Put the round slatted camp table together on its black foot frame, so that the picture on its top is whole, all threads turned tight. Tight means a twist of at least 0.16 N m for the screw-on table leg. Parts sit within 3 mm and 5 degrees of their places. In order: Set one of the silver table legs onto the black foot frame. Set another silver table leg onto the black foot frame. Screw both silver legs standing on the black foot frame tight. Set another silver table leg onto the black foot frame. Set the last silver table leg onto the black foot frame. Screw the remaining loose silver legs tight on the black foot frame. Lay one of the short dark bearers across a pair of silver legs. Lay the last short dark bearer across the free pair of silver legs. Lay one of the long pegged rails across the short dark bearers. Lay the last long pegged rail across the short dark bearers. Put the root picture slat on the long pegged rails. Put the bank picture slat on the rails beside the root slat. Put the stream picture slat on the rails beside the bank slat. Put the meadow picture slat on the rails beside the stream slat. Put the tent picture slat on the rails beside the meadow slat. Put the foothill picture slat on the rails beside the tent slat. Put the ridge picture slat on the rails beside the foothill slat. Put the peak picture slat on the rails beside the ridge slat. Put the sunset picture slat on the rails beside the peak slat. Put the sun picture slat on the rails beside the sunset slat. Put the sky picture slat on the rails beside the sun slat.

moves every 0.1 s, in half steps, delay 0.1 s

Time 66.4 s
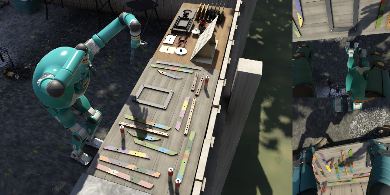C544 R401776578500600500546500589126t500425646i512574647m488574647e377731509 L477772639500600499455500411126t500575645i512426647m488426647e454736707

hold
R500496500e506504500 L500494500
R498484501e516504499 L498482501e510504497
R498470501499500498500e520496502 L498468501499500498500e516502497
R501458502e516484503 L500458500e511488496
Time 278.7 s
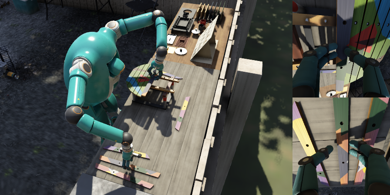C544 R466847470500600501467500405038t500472645i512527646m488527646e404749479 L506806624478597508409476533015t500516644i512484645m488484645e514724688

R493508498506500498500 L501510497
R495510497 L499510498
R497510499 L500512500
R500510500 L501512502
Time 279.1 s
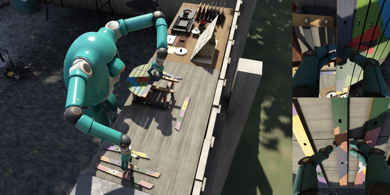C544 R464849470502600504467504406038t500472645i512527646m488527646e402750479 L507809624477597509409475533015t500516644i512484645m488484645e514725688

R500510500 L500510500
R500510500 L500506500
R498508501
R500506500
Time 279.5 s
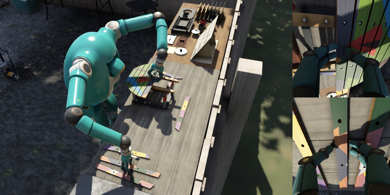C544 R464851470502600504467504406038t500472645i512527646m488527646e403751479 L507810624477597509409475533015t500516644i512484645m488484645e515727687

R500502500
Rm500500501
Ri500501501
Rt500504500i500497501m500497501 Lt500476487i500514495m500514495
Rt500505500i500496500m500496500 L500502500t500491497i500505499m500505499
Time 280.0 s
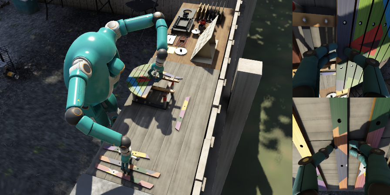C544 R464851470501600503467504406038t500472645i512527646m488527646e403751479 L507810624477597509409475533015t500516644i512484645m488484645e515727687

Rt500505500i500495500m500495500 Lt500501500i500499500m500499500
Rt500505500i500495500m500495500 Lt500502500i500498500m500498500
Rt500505500i500495500m500495500 Lt500502500i500497500m500497500
Rt500501500i500495500m500496500
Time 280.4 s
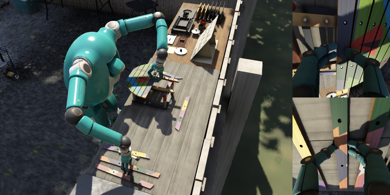C544 R464851470501600503467504406029t500477645i512523647m488523646e403751479 L507810624477597509409475533018t500517644i512483645m488483645e515727687

Rt500505498i500496499m500496499 Li500499500m500499500
R501504502502500499500t500518492i500486495m500487495 Lt500502500
Rt500530485i500478491m500478491
R501502502t500532483i500475489m500476490
Rt500528485m500476490
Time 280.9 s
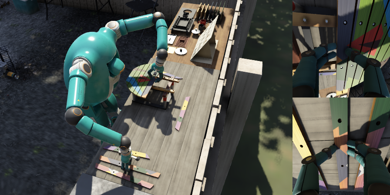C544 R464851470502600504467504406021t500482644i512520646m488520646e403751479 L507811624477597509409475533020t500518643i512481645m488481645e515727687

Rt500526486i500478491
Rm500479492 Lt500502501
hold
R499502503 L500496500t500506501i500496500m500496500
R499480503 L503474501t500510502i500493501m500493501e495478504
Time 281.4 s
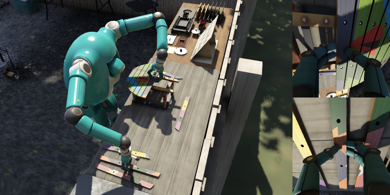C544 R464851470502600504467505406016t500485643i512518645m488518645e403751479 L507811624477597509409475533022t500519644i512481645m488481645e515727687

R502452508 L507452508t500512502i500493501
R512426530500498500500t500528484i500480492 L524444534499494496500t500506501m500495501
R517422560500494500500 L541454562498486494500t500501501
R527432584502482499500 L556470583498480492500t500499500
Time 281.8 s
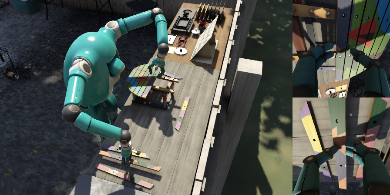C544 R466839475502600504469505405015t500484644i512516645m488516644e401746479 L510801629478597508407477530039t500530645i512474646m488474646e513721692

R534448598504472501500e519484500 L563490591497474490500i500499500
R536454604506468500500e530492501 L567500596498472488500e460492578
R534454605506466500500 L567500596500472487500
R534454605504464499500 L565496595500470487500
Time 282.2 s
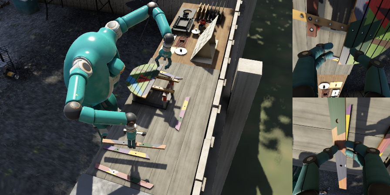C544 R473827496501600507489507401015t500484644i512516645m488516644e404741479 L524798649485599502402485511039t500529646i512473646m488473646e504719711

R534456605504466501500t500529483i500481493m500482493 L565500595501470489500
R536454604504466501500 L566500594501472489500
R536456604504466501500 L566500594500472487500
R534456605505466503500 L561500590503474489500e473494528
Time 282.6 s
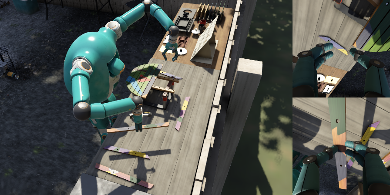C544 R481817519499600510516510402015t500484644i512516645m488516645e415744480 L539798670493600499401493489039t500529645i512473646m488473646e496719723

R534454605505466503500e582506526 L555498579503478489500
R536454604504466501500e586502533 L543498562502484493500
R534454605505466503500e590502542 L529500545501492497500
R534458605505466503500e590504551 L516502524
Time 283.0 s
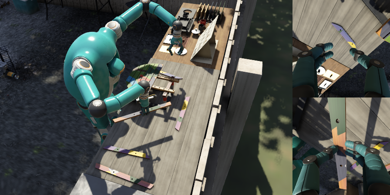C544 R488807543495599512540513409015t500484644i512516645m488516645e433745486 L550798686499600500403499474039t500529645i512473646m488473646e492719727

R537460608505466503500e593500560
R535474608505466503500
R536484610505464503500
R537490612503462501500
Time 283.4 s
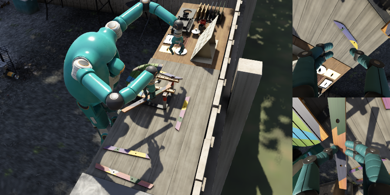C544 R496800566489598514563518424015t500484644i512516645m488516645e453746499 L551798688500600500403500474039t500529645i512473646m488473646e492719728

R537496614503462501500
R539498613503464503500
R539500612503464503500 L500500500
R537500612503464503500
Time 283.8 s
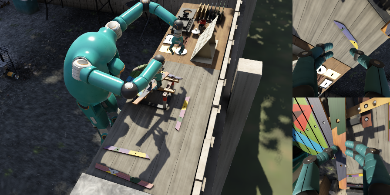C544 R505799592482598512581521445015t500484644i512516645m488516645e471747521 L551798688500600500403500474039t500529645i512473646m488473646e492719728

R537500612503466501500e541488625
R534506603500476500500t500530482i500482493e528488619
R530514591500486500500e516496608
R519530557502494499500e507512567
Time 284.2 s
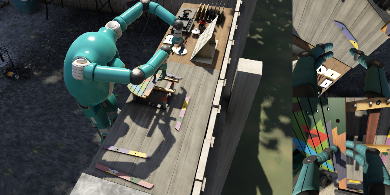C544 R512800615478597508591524465015t500484644i512516645m488516645e480745548 L551798688500600500403500474039t500529645i512473646m488473646e491719728

R509538520e499518523
R503528501e499514503
hold
R500502500500500500500
